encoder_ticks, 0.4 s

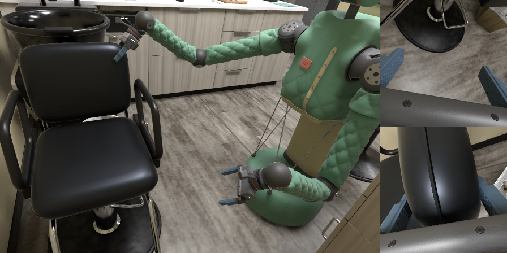R joints 52 44 -27 96 48 -79 29, 951 -406 874, 70 12 -70, 0 -99 -16, 87. L joints 5 7 8 121 -138 91 -16, 687 229 587, 51 -54 -67, -50 -82 28, 110. Torso joints 441. Camera 1103 693 1272, -38 -72 -58, -91 40 9
2637,2548,1739,3141,2599,1148,2381,87,2109,2123,2135,3425,482,3085,1861,110,441

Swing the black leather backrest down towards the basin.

2580,2585,1833,3080,2743,1220,2344,77,2109,2123,2132,3425,481,3086,1862,110,441
